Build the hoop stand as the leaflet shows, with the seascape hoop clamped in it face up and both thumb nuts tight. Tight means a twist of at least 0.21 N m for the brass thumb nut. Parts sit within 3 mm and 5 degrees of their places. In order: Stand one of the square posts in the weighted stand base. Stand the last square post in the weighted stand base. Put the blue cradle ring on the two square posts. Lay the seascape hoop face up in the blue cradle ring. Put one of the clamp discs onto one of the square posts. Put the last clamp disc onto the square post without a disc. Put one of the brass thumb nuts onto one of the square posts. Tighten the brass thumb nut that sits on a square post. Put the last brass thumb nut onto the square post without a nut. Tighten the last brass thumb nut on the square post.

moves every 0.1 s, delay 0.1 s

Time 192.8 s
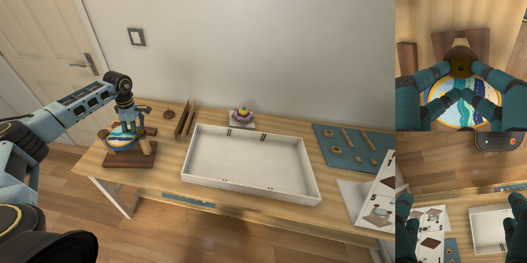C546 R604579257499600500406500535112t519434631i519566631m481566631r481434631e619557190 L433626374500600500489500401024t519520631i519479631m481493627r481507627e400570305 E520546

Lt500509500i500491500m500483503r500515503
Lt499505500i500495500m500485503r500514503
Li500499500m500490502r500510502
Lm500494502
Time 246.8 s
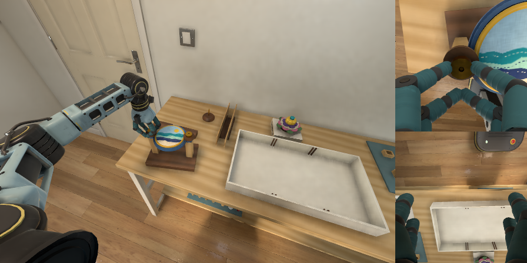C546 R604578257499600500406500535112t519434631i519566631m481566631r481434631e618557190 L447626371500600499597500475019t520518630i519482631m481495626r481505626e405574307 E520546

hold
L499499499501506499500
L498499500501513499500
L497498500500518499500
L497498500500520500500
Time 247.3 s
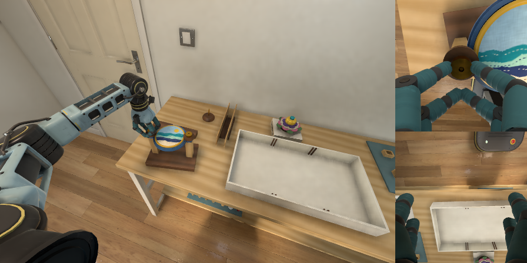C546 R604579257499600500406500535112t519434631i519566631m481566631r481434631e618557190 L447626371500600500596500470019t520518630i519482631m481495626r481505626e404574307 E520546

L497498500500520500500
L497498500500520500500t499477490i501536479
L497498500500520500500
L497498500500519500500
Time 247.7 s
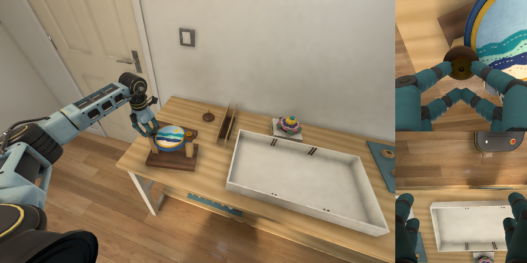C546 R604579257499600500406500535112t519434631i519566631m481566631r481434631e619557190 L446626371500600499587500450019t520518630i519482631m481495626r481505626e404574307 E520546

L498499500501514500500
hold
hold
hold
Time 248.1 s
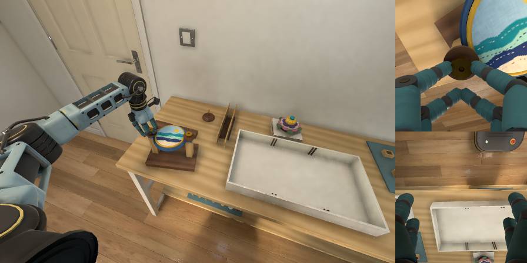C546 R604579257499600500406500535112t519434631i519566631m481566631r481434631e619557190 L445626372500600500577500436019t520518630i519483631m481495626r481505626e404573307 E520546

Li501535479
Li501535479
L499498499500505500500i501536479
L498498500500512500500i501536479
L498498501500518500500i501536479
L497499501500522500500i502535479
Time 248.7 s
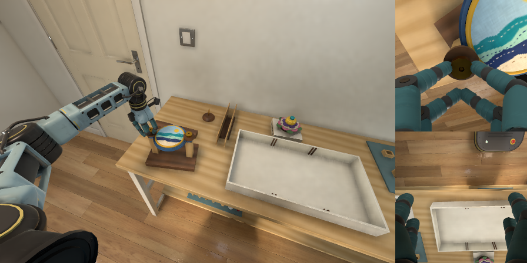C546 R604579257499600500406500535112t519434631i519566631m481566631r481434631e619557190 L445626372500600500574500433019t520518630i519483631m481495626r481505626e404573307 E520546

L497499501500523499500i502535479
L497499501500523499500i502536479
L498499501500519500500i502536479
L499499501500513500500i502536479
